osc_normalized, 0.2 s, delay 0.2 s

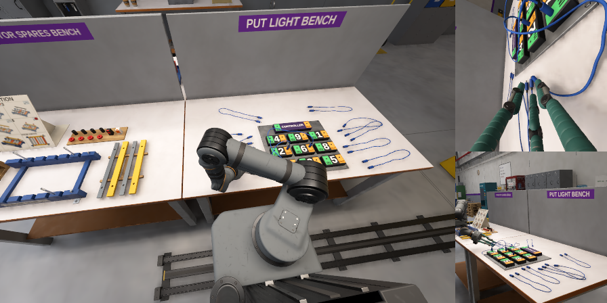R 489 -27 45, 67 -60 -43, -74 -50 -46, 29. Base. Head -8 55. Camera 11 159 783, 57 -8 -82, -14 -99 0

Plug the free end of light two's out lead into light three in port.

[0.059, -0.059, -0.057, -0.002, -0.004, -0.017, 0.55, 0.000, 0.000, 0.000, 0.000, 0.000]
